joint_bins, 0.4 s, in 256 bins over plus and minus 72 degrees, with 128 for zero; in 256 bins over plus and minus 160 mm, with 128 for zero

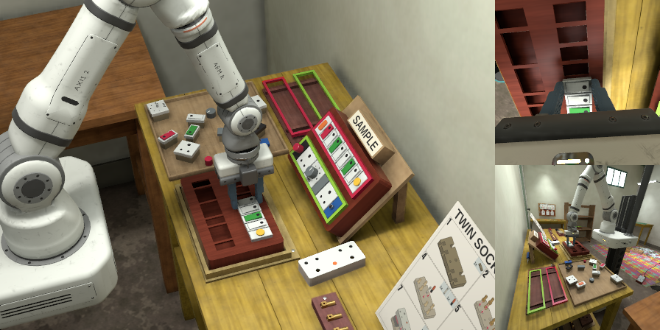R joints -7 33 128 -1 19 -82, 459 52 60, 0 0 -100, 100 1 0, 42. Torso joints 537. Base. Camera 177 -1162 1225, 18 74 -65, 96 -28 -6

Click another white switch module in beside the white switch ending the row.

128 129 128 128 127 128 75 128 128 128 128
